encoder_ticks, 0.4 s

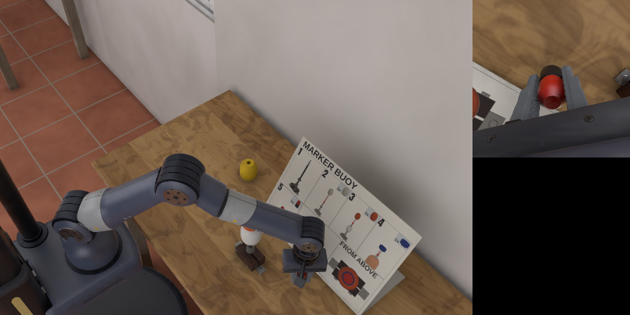R joints 47 58 53 0 69 79, 464 -441 57, 0 -1 -100, -80 59 0, 28. Torso joints 415. Base. Camera -56 -819 1302, 40 51 -77, 79 -62 0
2587,2706,2652,2043,2830,2949,28,415,0,0,2048

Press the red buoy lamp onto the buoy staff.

2584,2641,2628,2042,2924,2793,0,415,0,0,2048
